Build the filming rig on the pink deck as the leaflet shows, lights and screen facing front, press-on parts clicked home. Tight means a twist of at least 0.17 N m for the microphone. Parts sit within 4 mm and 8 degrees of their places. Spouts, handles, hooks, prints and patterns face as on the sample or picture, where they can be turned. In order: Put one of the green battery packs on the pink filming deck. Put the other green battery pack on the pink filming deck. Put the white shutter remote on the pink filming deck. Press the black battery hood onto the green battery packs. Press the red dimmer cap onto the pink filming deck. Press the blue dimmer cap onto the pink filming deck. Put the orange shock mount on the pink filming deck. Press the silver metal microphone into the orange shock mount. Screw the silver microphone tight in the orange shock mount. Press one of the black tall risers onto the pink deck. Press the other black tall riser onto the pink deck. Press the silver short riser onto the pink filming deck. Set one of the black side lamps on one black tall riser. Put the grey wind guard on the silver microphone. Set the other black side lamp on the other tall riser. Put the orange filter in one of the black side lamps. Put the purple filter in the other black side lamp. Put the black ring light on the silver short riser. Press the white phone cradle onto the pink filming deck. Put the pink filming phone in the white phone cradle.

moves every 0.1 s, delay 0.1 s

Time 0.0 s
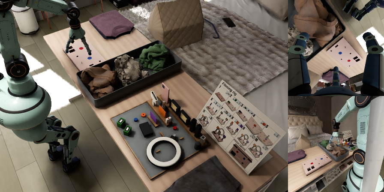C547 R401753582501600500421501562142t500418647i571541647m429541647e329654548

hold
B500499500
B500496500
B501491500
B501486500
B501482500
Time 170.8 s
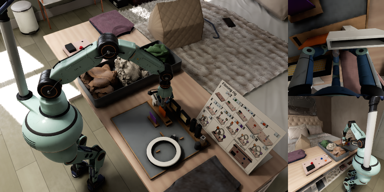C547 R528808518501600500522500598029t500477646i520511647m481511647e455698514

Rt500504500i495498500m505497500
hold
Rt500504500i495498500
Rt500504501i495497500m505497500
Rt500504501i496497500m505497500
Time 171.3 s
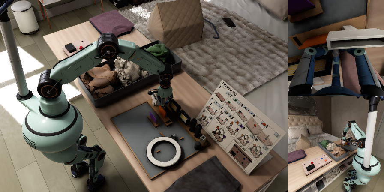C547 R528808518501600500522500598019t500481646i515509647m485509647e455698514

Rt500505500i495497500m505497500
Rt500502499i499499499m502499499
Rt500506497i493496496m507496496
Rt500511495i487492492m513492492
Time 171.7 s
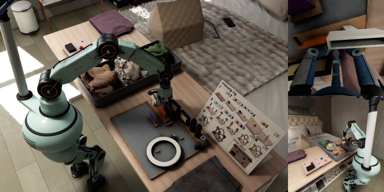C547 R528808518501600500522500598015t500484647i513508647m488507648e455698514

Rt500514493i483490489m517490489
R500494500
R500484500i484491490
R500470500
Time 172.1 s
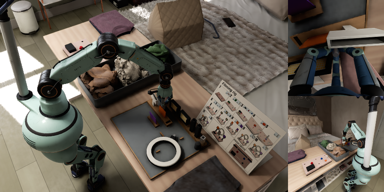C547 R528806518501600500522500598012t500485646i512507646m489507646e455697514

R500457500
R498448502500499500500
R494447505500496500500
R487448511500492501500
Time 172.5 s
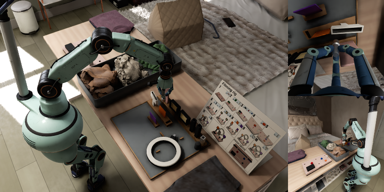C547 R527787518501600500521500598012t500485646i512507646m489507646e449689513

R479453517500487501500
R471461522500483500500
R464469527500479500500
R461477530500476500500
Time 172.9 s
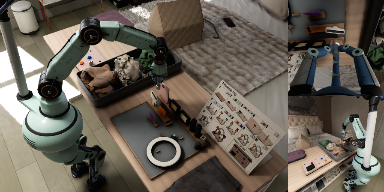C547 R517768526501600500500500600012t500485646i512507646m489507646e438677515

R460484531500475501500
R459488532500474501500
R459489532500474501500
R459489532500475501500
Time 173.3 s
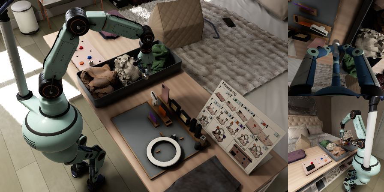C547 R499761540501600500462500593012t500485646i512507646m489507646e423667519

R459490532501475500500
R459491531501475500500
R459493531500475501500
R459495531500475501500
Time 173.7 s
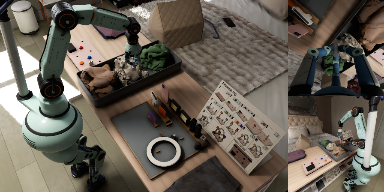C547 R481757554501600501430500572012t500485646i512507646m489507646e409661520

R458496531500475501500
R458498530500475500500
R458500530501475500500
R458502530501475501500
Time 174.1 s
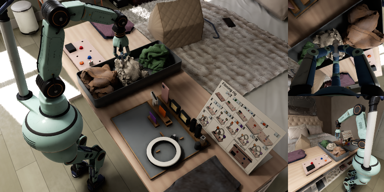C547 R463756568501600500409501541012t500485646i512507646m489507646e400658520

R458503530500475501500
R457505530500475501500
R457507529501475501500
R457509528501475501500
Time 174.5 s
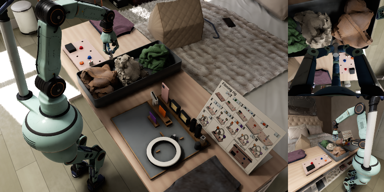C547 R444758581501600500400501503012t500485646i512507646m489507646e395657520

R458510528501475500500
R458512529501475500500
R457514528500475501500
R456516528500475501500
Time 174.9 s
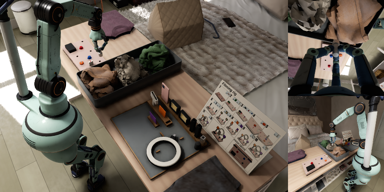C547 R426762593501600501406501466012t500485646i512507646m489507646e392658524

R456516528501475501500
R457516528501475501500
R457516528501475501500
R457518528501475501500
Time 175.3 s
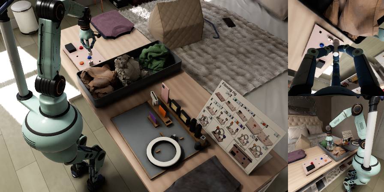C547 R407769605500600501426501433012t500485646i512507646m489507646e391660532

R459522527501476501500
R464530523501479500500
R473539518501485500500
R483540511500490501500
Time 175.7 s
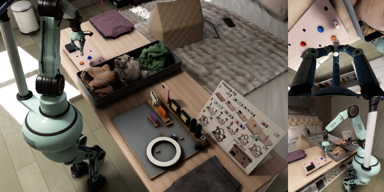C547 R390781616500600501452501412012t500485646i512507646m489507646e387665544

R493534506500495501500
R498522502
hold
hold
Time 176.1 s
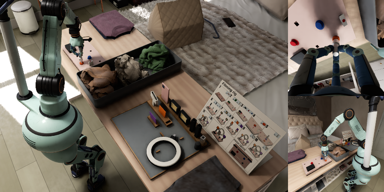C547 R387793619499600501458500409012t500485646i512507646m489507646e387672554

hold
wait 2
R500502500
R500504500501500499500
R499505500501500498500i484492491
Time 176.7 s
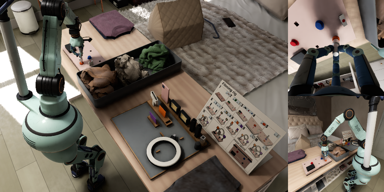C547 R387793618499600501458500409012t500485646i512507646m489507646e387672554

R499505500
R500506500500500499500
R501506500
R500505500
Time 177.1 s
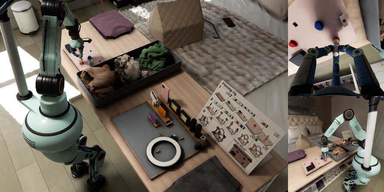C547 R387796618501600502458502409012t500485646i512507646m489507646e386673555

R500505500
R500500500
hold
hold
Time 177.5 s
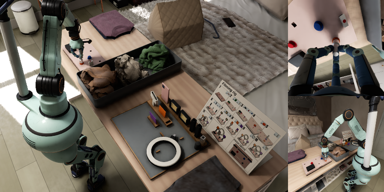C547 R386797618501600502458502409012t500485646i512507646m489507646e386673556

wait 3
R500500500500504500500
R501500500500522500500
R501500500500541501500
R500500500500551501500
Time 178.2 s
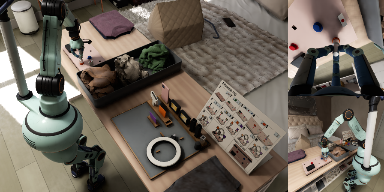C547 R387797618501600502446502416012t500486646i512507646m489507646e386673556

R500500500500553500500
R500500500501552500500
R500500499501553501500
R501500499500553501500
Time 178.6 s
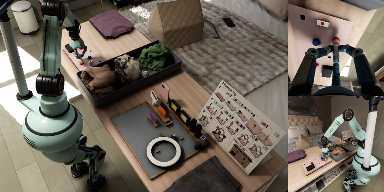C547 R386797619501600502403502477012t500486646i512507646m489507646e386673556

R501500500500553501500
R500500499500553500500
R500500499500553501500
R500500499500553501500
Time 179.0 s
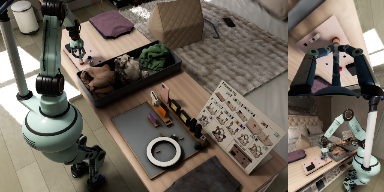C547 R387797619501600502421500562012t500486646i512508646m488507646e386673556

R500500499501553501500
R500500499501553500500
R500500499500552501500
R500500500500552501500
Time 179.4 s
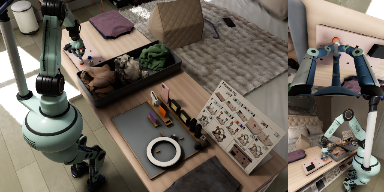C547 R387797619501600502479498598012t500486646i512508646m489508646e386673556

R500500500500553501500
R500500499500553501500
R500500499501552501500
R500499500501553500500
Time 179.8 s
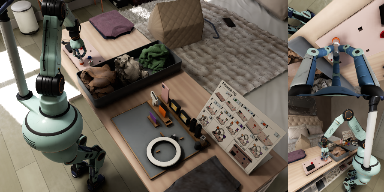C547 R387797619501600501555498584012t500486646i512508646m489508646e386673556

R500499500500554500500
R500500500500552501500
R500500500501553501500
R500499500501553501500
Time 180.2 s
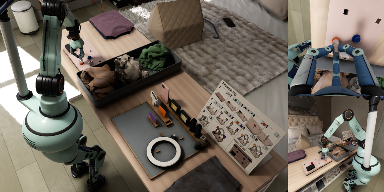C547 R387797618501600501598499520012t500486646i512507646m489508646e386673556

R500499500500553501500
R500499500500553500500
R500499500501553500500
R500499500501552501500
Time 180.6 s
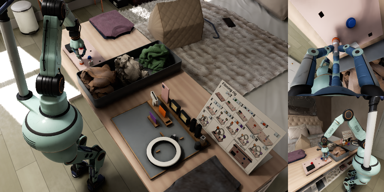C547 R387797618501600501583500444012t500486646i512507646m489507646e386673556

R500499500501549501500
R500499500500531500500
hold
hold
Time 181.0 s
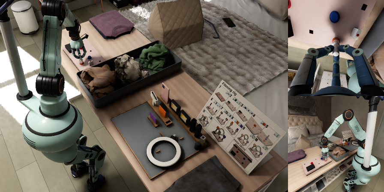C547 R387797618501600502532501405012t500486646i512507646m489507646e386673556

hold
R500500500500499500500t500506497i491496496m508495496
R500500500500498500500t500501500i499500500m501500500
R500499500500495500500t500498500i502501500m498501500
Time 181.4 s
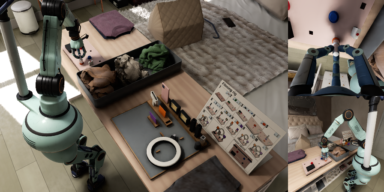C547 R387797618501600502532501405012t500485646i512508647m488508647e386673556

R500500500500489500500t500496500i504502500m497502500
R500500500500472500500t500494499i505502499m495503499
R500500500500455499500t500495500i505502500m494503500
R500500500500447499500t500498500i503501500m496502500
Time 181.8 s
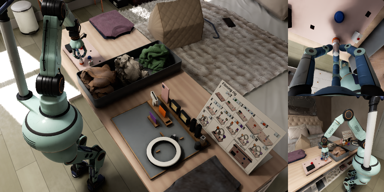C547 R387797619501600502567500426024t500479646i517510646m484510646e386673556

R500500500499446499500m498500500
R500500500499446500500
R500500500499446500500
R500500500500446499500
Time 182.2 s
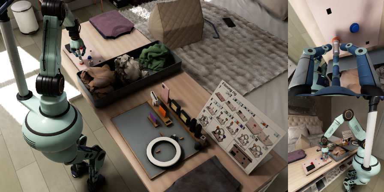C547 R386797619501600501599499486026t500479646i518510647m482510646e386673556

R500500500500445499500
R500500500499446500500
R500500500499445500500
R500500500500446499500
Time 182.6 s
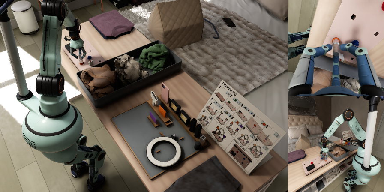C547 R387797619501600501577498563026t500479646i518510647m482510646e386673556

R500500500500446499500
R500500500500446499500
R501500500499445499500
R500500500499445499500
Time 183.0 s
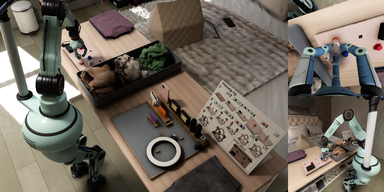C547 R387797618501600502507498600026t500479646i518510647m482510646e386673556

R500500500499446500500
R500500500499445500500
R500500500500445499500
R500500500500446499500
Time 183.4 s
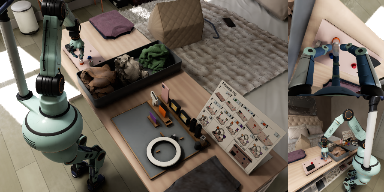C547 R387797619501600501432500574026t500479646i518510646m482510646e386673556

R500500500500446499500
R500500500499446499500
R500500500499446499500
R500500500500445500500
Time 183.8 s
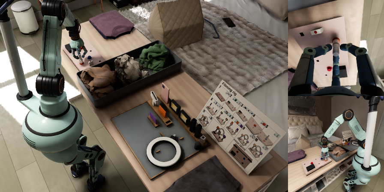C547 R387797618501600501400501501026t500479646i518510647m482510646e386673556

R500500500500446500500
R500500500500446499500
R500500500500445499500
R500500500499445499500
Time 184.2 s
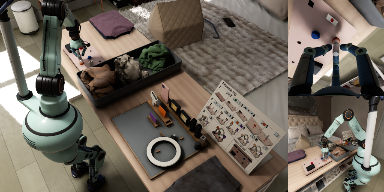C547 R387797618501600502431502428026t500479646i518510647m482510646e386673556

R500500500499450499500
R500500500500468500500
hold
R500500500500498500500
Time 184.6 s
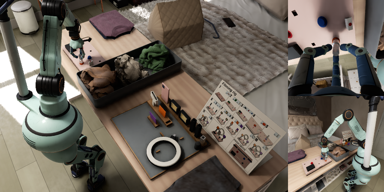C547 R387797618501600501482502402026t500479646i518510647m482510646e386673556

hold
Rt500505500i496498500m504498500
R500500500500501500500
R500500500500503500500i496498500m504498500
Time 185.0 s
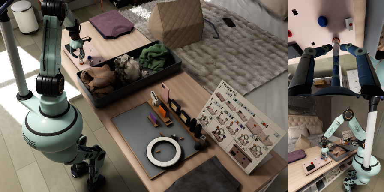C547 R387797619501600501482502402020t500483646i516509647m484509647e386673556

R500500500500506500500t500505500i496497500m504498500
R500500500500509500500i496497500m504498500
R500500499500517500500t500501500i499499500m501500500
R500500499500526500500t500511494i485492491m514492492
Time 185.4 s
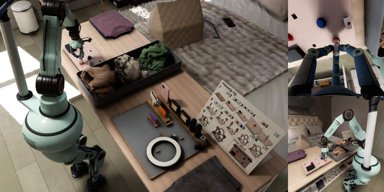C547 R387797619501600501471502404015t500485647i514507647m487508647e386673556

R500501500501538500500t500522487i473486480m525485481
R500500500501547501500t500526483i469484475m529482476
R500499500500551501500i469484475m529482476
R500499500500552501500t500527481i467482472m531481473
